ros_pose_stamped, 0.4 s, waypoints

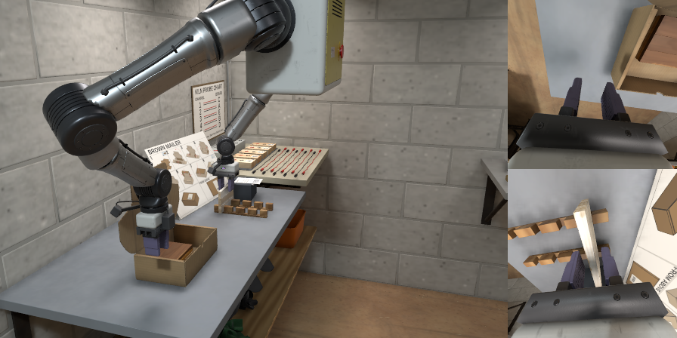R 395 -472 96, 0 0 -100, 100 1 0, 30. L 315 194 148, 0 1 -100, 2 -100 -1, 34. Base. Camera -247 1085 639, 31 -91 -27, -95 -32 -1
right_pose: {position: {x: 0.3945, y: -0.4724, z: 0.0956}, orientation: {x: 0.703, y: 0.711, z: -0.001, w: 0.002}}
right_gripper: {position: 0.0302}
left_pose: {position: {x: 0.3154, y: 0.1936, z: 0.1476}, orientation: {x: -1.000, y: -0.008, z: 0.001, w: 0.003}}
left_gripper: {position: 0.0343}
base: {forward: 0.0000, left: 0.0000, turn_left: 0.000}

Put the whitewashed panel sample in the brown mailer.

right_pose: {position: {x: 0.3947, y: -0.4741, z: 0.0907}, orientation: {x: 0.703, y: 0.711, z: -0.001, w: 0.004}}
right_gripper: {position: 0.0002}
left_pose: {position: {x: 0.3156, y: 0.1927, z: 0.1475}, orientation: {x: -1.000, y: -0.008, z: 0.001, w: 0.003}}
